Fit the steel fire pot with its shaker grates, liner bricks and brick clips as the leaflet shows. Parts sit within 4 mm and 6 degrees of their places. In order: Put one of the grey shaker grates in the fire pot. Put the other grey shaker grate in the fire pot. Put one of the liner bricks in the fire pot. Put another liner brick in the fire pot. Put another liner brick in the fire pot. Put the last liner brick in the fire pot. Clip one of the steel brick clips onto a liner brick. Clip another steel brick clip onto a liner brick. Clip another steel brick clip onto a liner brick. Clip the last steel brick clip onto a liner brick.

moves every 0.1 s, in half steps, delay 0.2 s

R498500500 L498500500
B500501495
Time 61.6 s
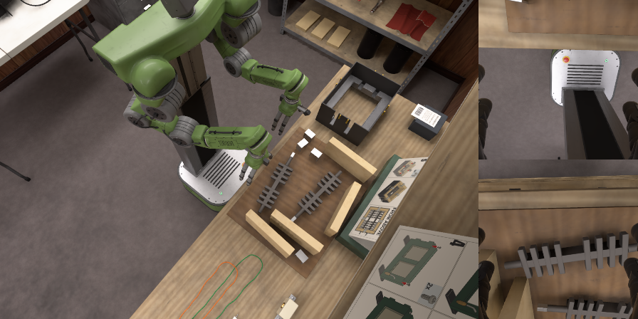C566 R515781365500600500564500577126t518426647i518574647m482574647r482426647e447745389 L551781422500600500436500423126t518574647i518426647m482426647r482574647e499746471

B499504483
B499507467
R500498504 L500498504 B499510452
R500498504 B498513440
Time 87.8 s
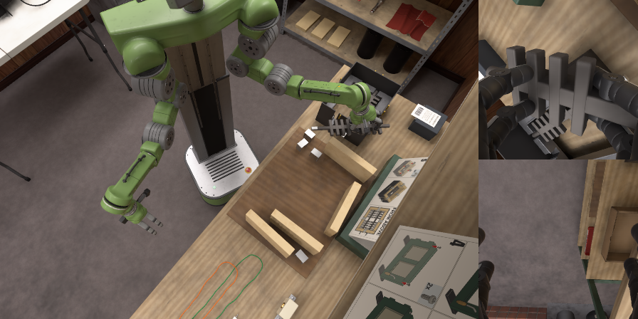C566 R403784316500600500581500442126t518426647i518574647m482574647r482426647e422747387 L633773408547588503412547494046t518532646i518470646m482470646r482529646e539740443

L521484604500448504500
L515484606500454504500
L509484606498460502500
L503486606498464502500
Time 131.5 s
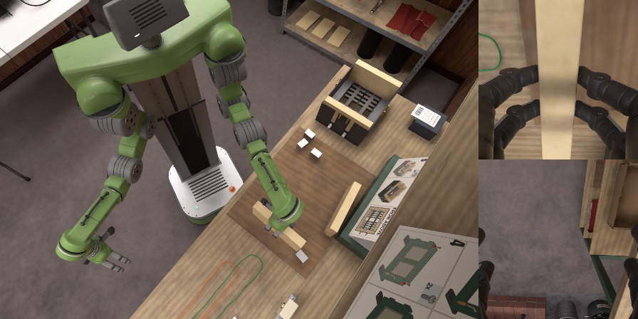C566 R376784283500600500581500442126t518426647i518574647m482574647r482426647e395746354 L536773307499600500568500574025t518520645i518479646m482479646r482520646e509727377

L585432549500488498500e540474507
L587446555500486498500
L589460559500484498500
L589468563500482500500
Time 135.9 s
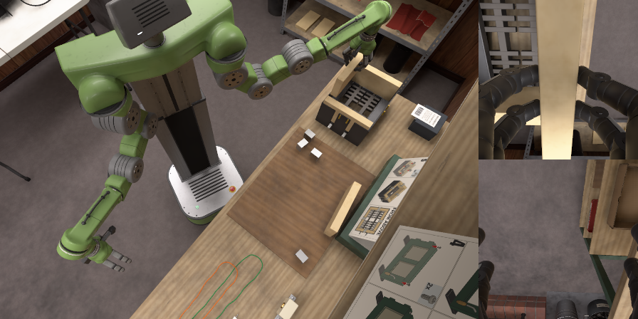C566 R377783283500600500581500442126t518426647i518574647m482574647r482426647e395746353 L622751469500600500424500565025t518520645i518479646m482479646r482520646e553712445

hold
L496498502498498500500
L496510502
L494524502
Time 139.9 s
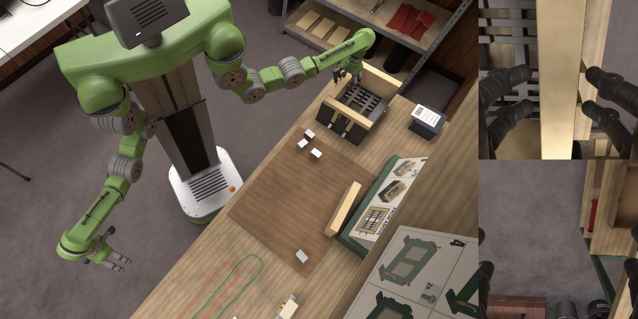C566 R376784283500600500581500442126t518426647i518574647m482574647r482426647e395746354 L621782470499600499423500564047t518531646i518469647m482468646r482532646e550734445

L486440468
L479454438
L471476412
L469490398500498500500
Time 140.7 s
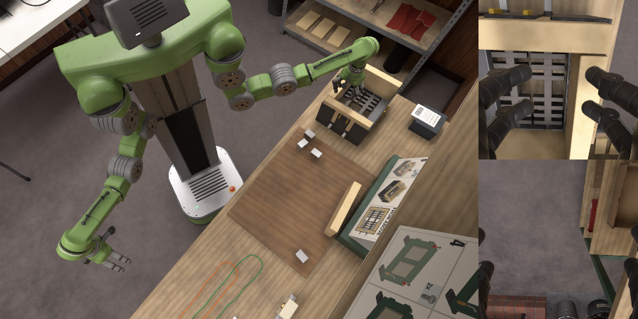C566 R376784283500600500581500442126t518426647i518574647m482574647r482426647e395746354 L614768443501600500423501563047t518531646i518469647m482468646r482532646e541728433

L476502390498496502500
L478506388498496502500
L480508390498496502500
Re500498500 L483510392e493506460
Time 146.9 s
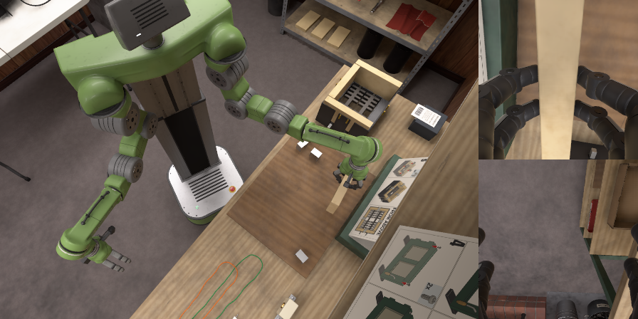C566 R376784284500600500581500442126t518426647i518574647m482574647r482426647e395746354 L603772349506600495416508554025t518520646i518479646m482479646r482520646e536728394

L519424588502496498500
L523422586502496498500
L527418584502496498500e524468526
L533426584502496498500e530472524
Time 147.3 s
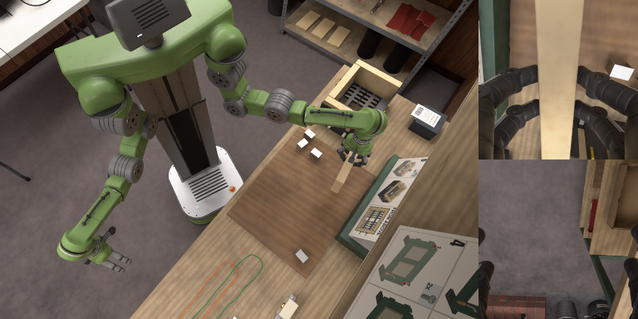C566 R377784283500600500581500442126t518426647i518574647m482574647r482426647e395746354 L607760368507600496415508552025t519519646i518479646m482479646r482520646e535722402

L541442583502496498500e536472525
L549454585e540472527
L555468585502496498500e544478529
L561472583502496500500e556474527
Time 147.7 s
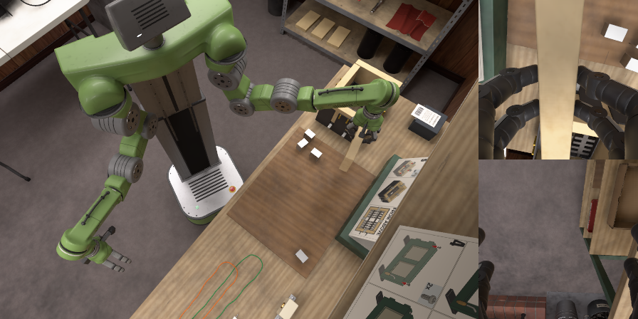C566 R377783283500600500581500442126t518426647i518574647m482574647r482426647e395746354 L615748385508600498414508550025t519519646i518479646m482479646r482520646e542716408

L565474577502498504500e568466527
L569476571502498506500e574458525
L567484563502498508500e574458525
L555492549e560468521
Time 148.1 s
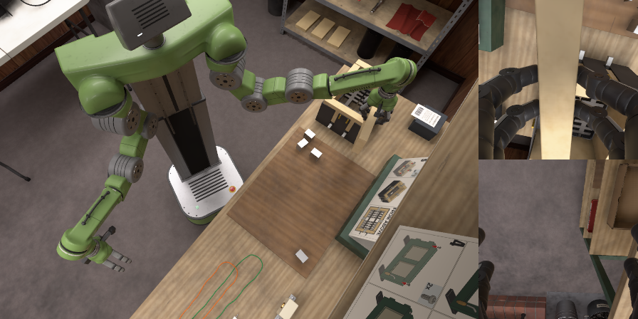C566 R377784283500600500581500442126t518426647i518574647m482574647r482426647e395746354 L629746403504600499412504548025t519519646i518479646m482479646r482520646e554711414

L536496533500500500500e538484513
L516496518e520496508
L502488506e506498502
Le500496498
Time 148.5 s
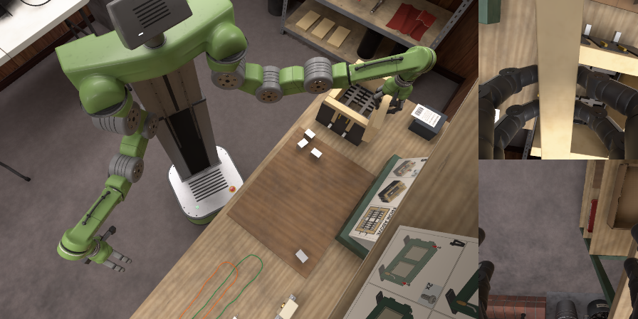C566 R377783283500600500581500442126t518426647i518574647m482574647r482426647e395746354 L642747414498600500412498547025t518519646i518479646m482479646r482519646e567705419

Le498494498
Le500494498
hold
hold
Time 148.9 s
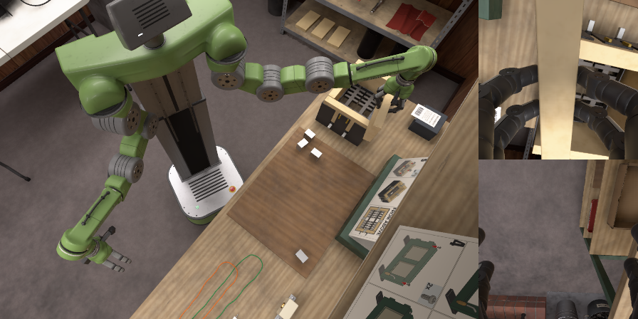C566 R377784283500600500581500442126t518426647i518574647m482574647r482426647e395746354 L643748415499600500412499547025t519519646i518479646m482479646r482520646e568705419

B498502499
B491507495
B482515489
B472523484
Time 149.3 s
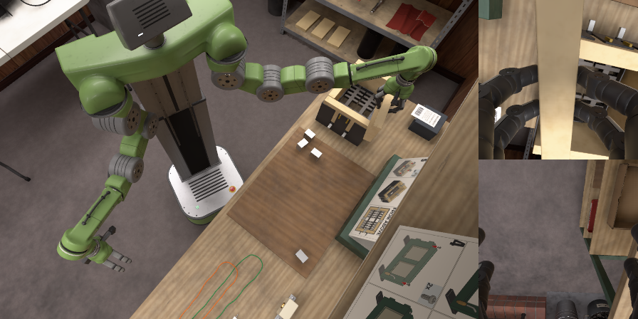C566 R377784284500600500581500442126t518426647i518574647m482574647r482426647e395746354 L643748415500600500412499547025t519519646i518479646m482479646r482520646e568705419

B464530480
L496488514 B457536477
B453540474
B451541473
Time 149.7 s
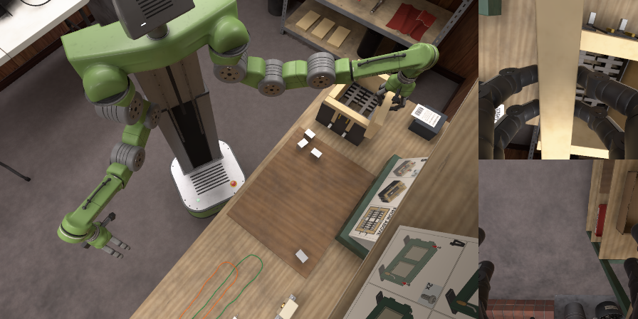C566 R374784300500600500579500438126t518426647i518574647m482574647r482426647e396746370 L645747419500600500414500551025t519519646i518479646m482479646r482520646e571705428

B452541472
B454540473
B457537475
B462532479
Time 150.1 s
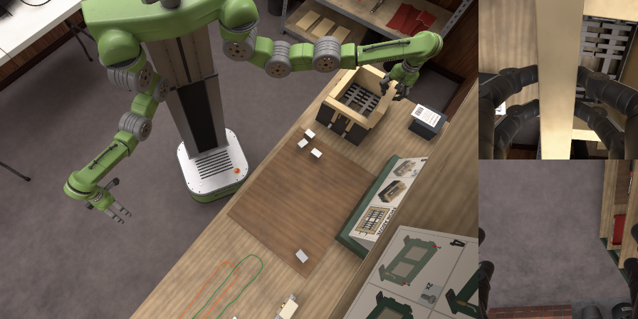C566 R372783333500600500573500432126t518426647i518574647m482574647r482426647e399746400 L652748430499600500419499558025t519519646i518479646m482479646r482520646e578705443

B469525483
B478518487
B488510493
hold
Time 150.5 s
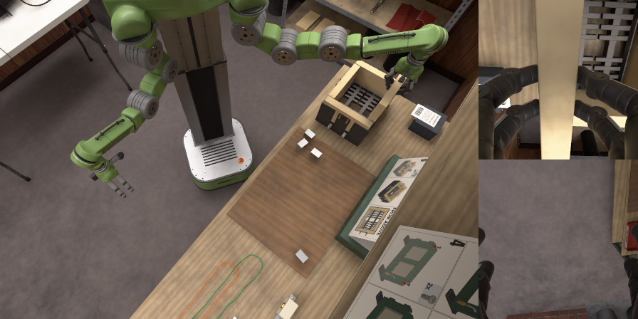C566 R372783358500600499569500428126t518426647i518574647m482574647r482426647e403746423 L658748437499600500423500563025t519519646i518479646m482479646r482519646e585705454

hold
hold
hold
hold
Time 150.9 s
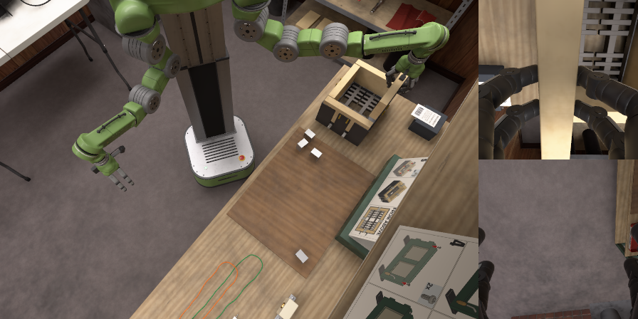C566 R371784362500600500568500427126t518426647i518574647m482574647r482426647e403746427 L658748437500600500423499564025t519519646i518479646m482479646r482520646e586705456

hold
hold
hold
hold
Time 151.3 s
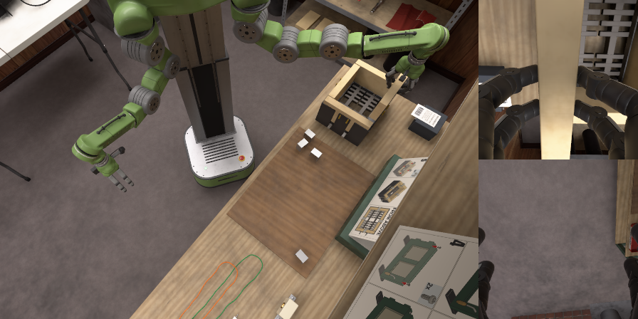C566 R371783362500600500568500427126t518426647i518574647m482574647r482426647e404746428 L659748437499600500423499564025t519519646i518479646m482479646r482520646e586705457

hold
L478486508
L460486515
L442488521
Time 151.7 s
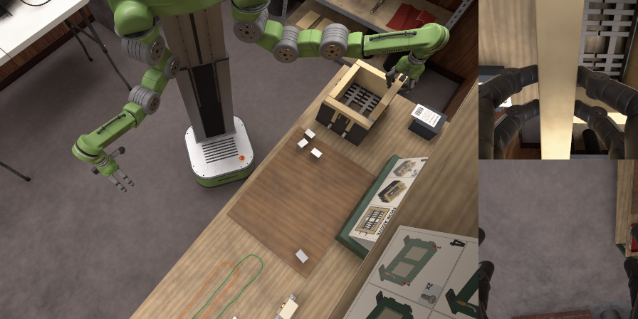C566 R371784362500600500568500427126t518426647i518574647m482574647r482426647e404746427 L658748437500600500423499564025t519519646i518479646m482479646r482519646e586705456

L436488519
L458492513
L492492500
L530492492
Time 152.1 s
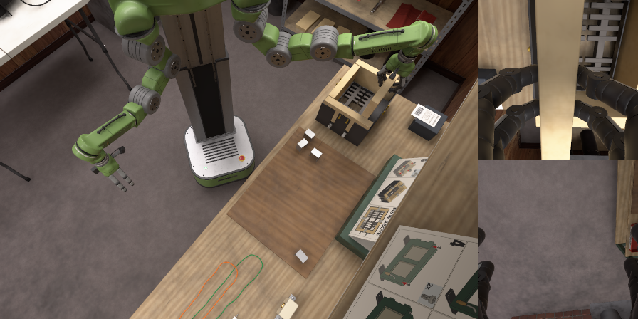C566 R371783362500600500568500427126t518426647i518574647m482574647r482426647e404746428 L649748440500600500423500564025t519519646i518479646m482479646r482520646e577710459

L552494487
L546496491
L528496496
L508492500498500496500
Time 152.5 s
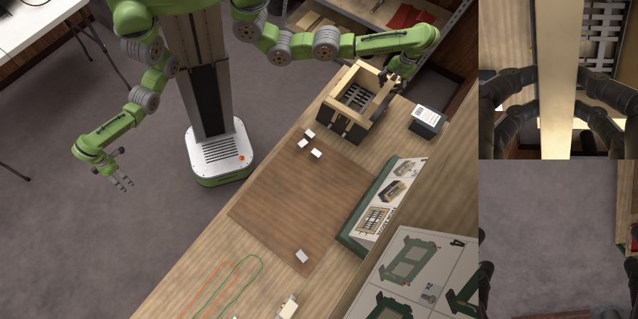C566 R371784362500600500568500427126t518426647i518574647m482574647r482426647e404746427 L654750439499600501423499564025t519519646i518479646m482479646r482519646e582708458

hold
hold
hold
L496486502
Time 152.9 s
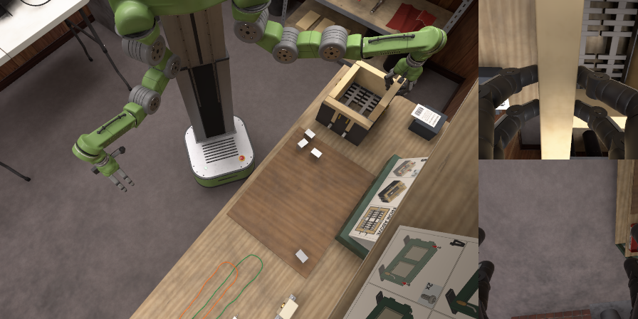C566 R371783362500600500568500427126t518426647i518574647m482574647r482426647e404746427 L659751438499600500423500564025t519519646i518479646m482479646r482519646e586708457

hold
L496488506
L496494510
L496502512
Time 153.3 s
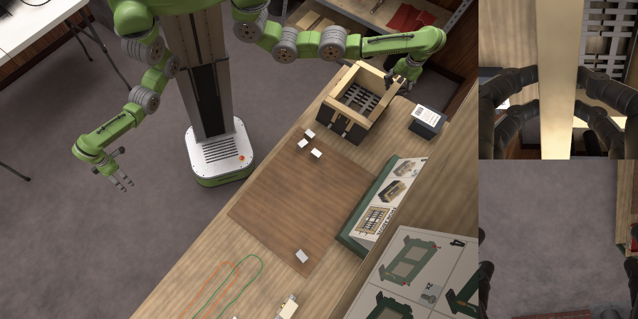C566 R371784362500600500568500427126t518426647i518574647m482574647r482426647e404746427 L659751437500600500423500564025t519519646i518479646m482479646r482519646e586708457

L496510508
L494524504
L494538500
L496552500
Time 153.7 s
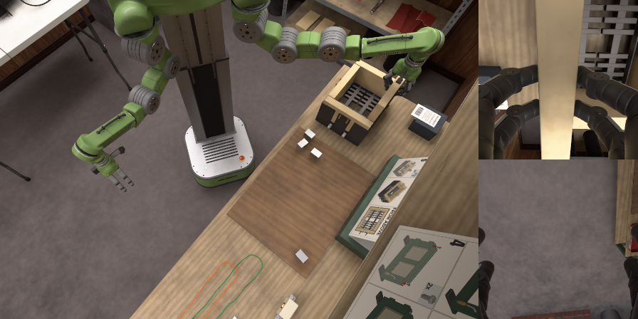C566 R371784362500600500568500427126t518426647i518574647m482574647r482426647e404746427 L659755439500600500423500564025t519519646i518479646m482479646r482519646e586710458

L496560500
L498556500
L498548500
L498532498
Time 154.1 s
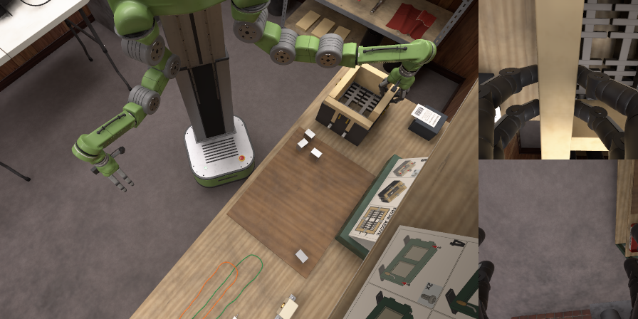C566 R371784362500600500568500427126t518426647i518574647m482574647r482426647e404746427 L660768439500600500423500564025t519519646i518479646m482479646r482519646e585719458

L496520500
L496510500
L494506500
L494502500
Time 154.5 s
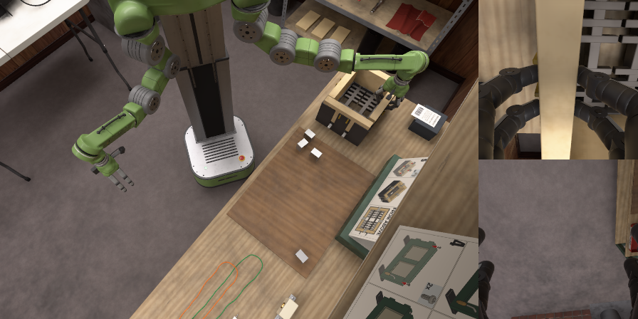C566 R371784362500600500568500427126t518426647i518574647m482574647r482426647e404746427 L660779438499600500423500564025t518520646i518479646m482479646r482520646e585724458

L496494502
hold
hold
Lt500485493i500528487m500529486r500471486
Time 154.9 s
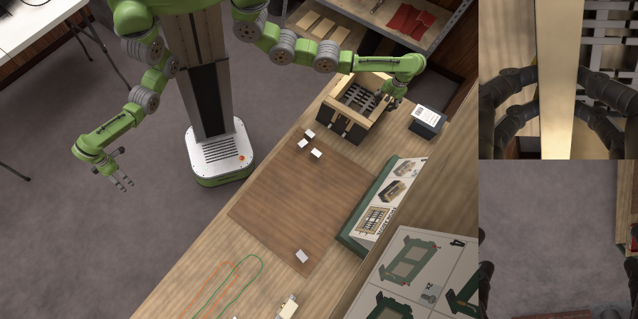C566 R371784362500600500568500427126t518426647i518574647m482574647r482426647e404746427 L660782438500600500423500564025t518519646i518479646m482479646r482520646e585726458

Lt500522499i500487500m500487500r500513500
Lr500512500
Lt500524499i500486500m500486500r500512499
L494510502t500509500i500485500m500485500r500514500
Lt500499501i500493500m500493500r500509500
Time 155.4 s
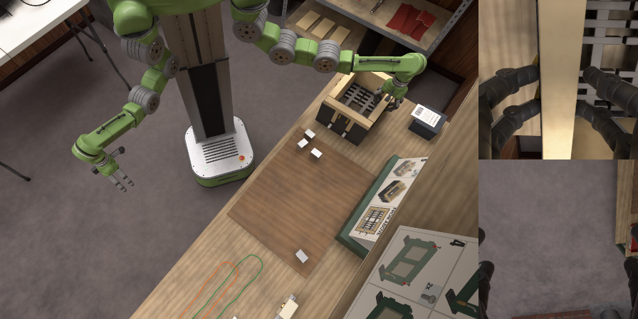C566 R371784362500600500568500427126t518426647i518574647m482574647r482426647e404746427 L660781438501600500423501564046t518535645i518472646m482472646r482527646e585725458

Re500498498 Lt500494502i500497501m500497501r500505501e502512500
Lt500495501i500501500m500501500r500500501
hold
Li500501500m500501500r500499500
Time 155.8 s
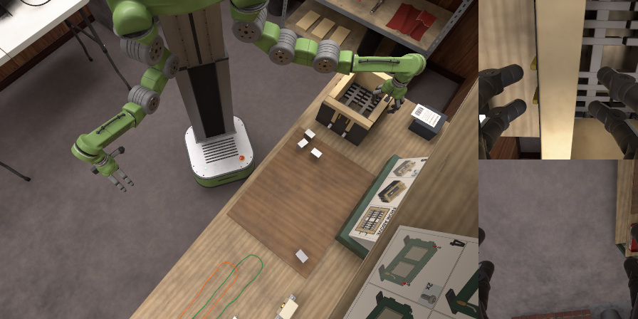C566 R371784362500600500568500427126t518426647i518574647m482574647r482426647e404746427 L660782438500600500423500564064t518541646i518461646m482461646r482539646e585727458

Lt500499500
hold
hold
hold
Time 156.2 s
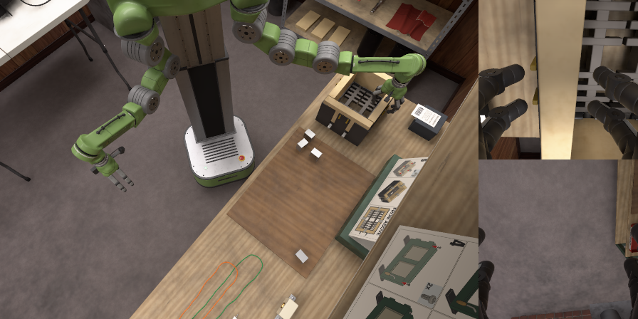C566 R371784362500600500568500427126t518426647i518574647m482574647r482426647e404746427 L660782438500600500423500564060t518538646i518462646m482462646r482538647e585727458

L496496502
hold
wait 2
L496476502
L494454500
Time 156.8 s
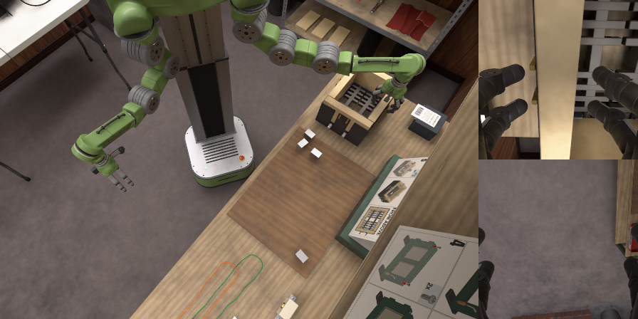C566 R371784362500600500568500427126t518426647i518574647m482574647r482426647e404746428 L660782438500600500423500564060t518538646i518462646m482462646r482538647e585727458

L482442492
L464442480
L437458463
L417476449500502500500
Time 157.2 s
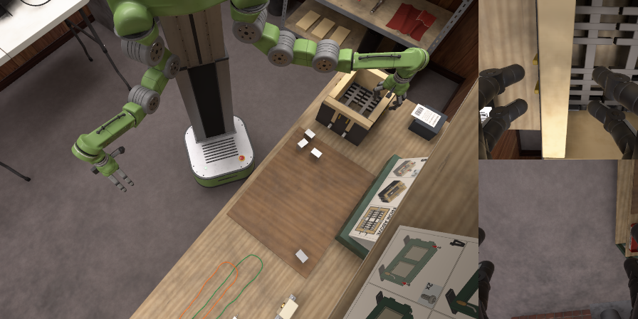C566 R371784362500600500568500427126t518426647i518574647m482574647r482426647e404746428 L657773437501600500423501564060t518538646i518462646m482462646r482538647e584725457

Re500502500 L405492441500502502500e434512479
L403496439
L403500439500502504500
L403502441500504504500
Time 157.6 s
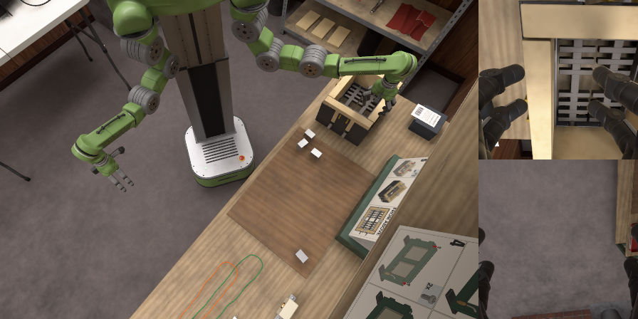C566 R371783362500600500568500427126t518426647i518574647m482574647r482426647e404746427 L640768426501600499424501565060t518538646i518462646m482462646r482538647e572728454

L405502441500504502500
L407508441
L411528445500502504500
L415548447500504504500
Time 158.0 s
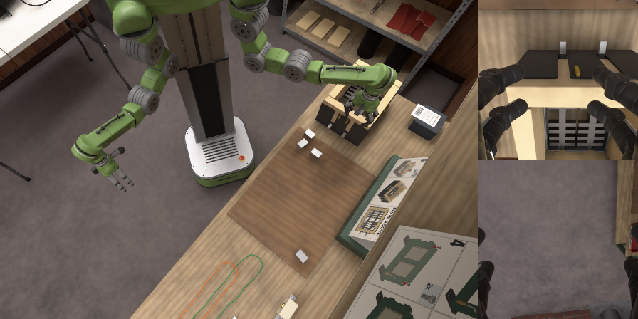C566 R371784362500600500568500427126t518426647i518574647m482574647r482426647e404746427 L620769413502600500425501567060t518538646i518462646m482462646r482538647e557730451

L417558449
L419560449500502502500
L421562451
L421562453
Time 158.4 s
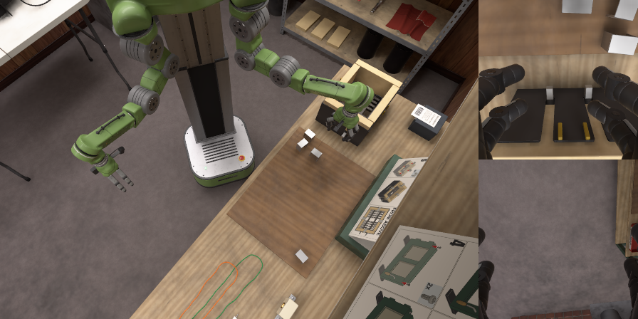C566 R371784362500600500568500427126t518426647i518574647m482574647r482426647e404746427 L602779402501600500427500568060t518538646i518462646m482462646r482538647e546736449

L429562457
L442564465500502500500
L462556479
L482542492
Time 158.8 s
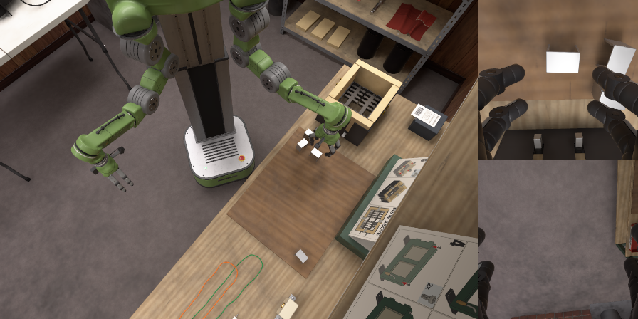C566 R371784362500600500568500427126t518426647i518574647m482574647r482426647e404746427 L586793392500600501427500568060t518538646i518462646m482462646r482538647e537743448

L496522500
hold
L500498502
hold
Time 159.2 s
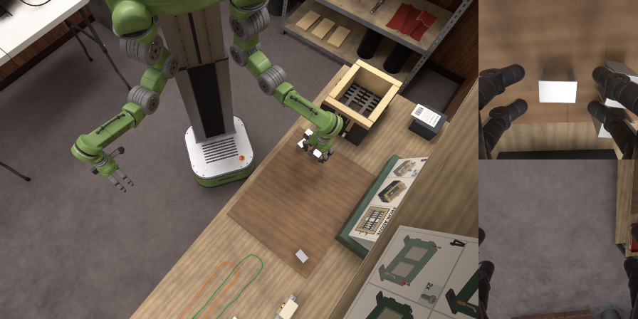C566 R371784362500600500568500427126t518426647i518574647m482574647r482426647e404746427 L583801389500600501427500569060t518538646i518462646m482462646r482538647e534748448

hold
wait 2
L502500502
hold
hold
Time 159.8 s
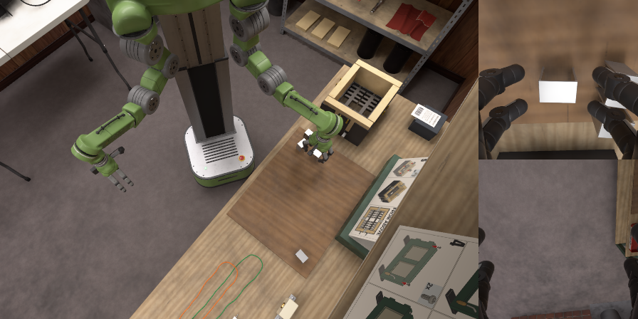C566 R371784362500600500568500427126t518426647i518574647m482574647r482426647e404746427 L583800389500600500427500569060t518538646i518462646m482462646r482538647e534748448

hold
L498508502498500500500t500499500i500501500m500501500r500499500
L498516502
L498524502
L500526502
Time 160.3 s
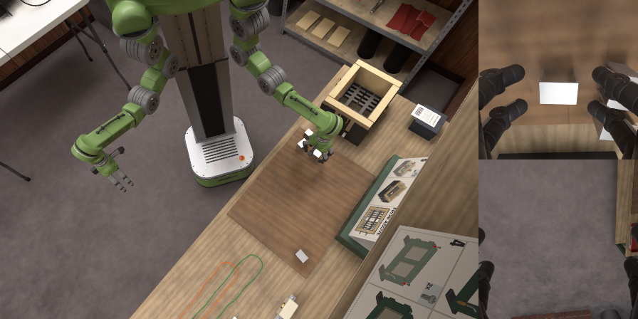C566 R371784362500600500568500427126t518426647i518574647m482574647r482426647e404746427 L583802389500600500427500569059t518537646i518462646m482462646r482537647e534748448

L500528502
L500526502
L498516502
Le502480500
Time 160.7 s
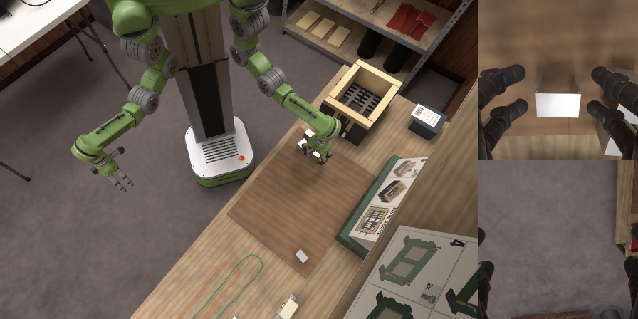C566 R371784362500600500568500427126t518426647i518574647m482574647r482426647e404746427 L583808389500600500427500569058t518537646i518463646m482463646r482537647e534751449

L500500502
hold
Lm500510500r500491500
Lm500509501r500490501
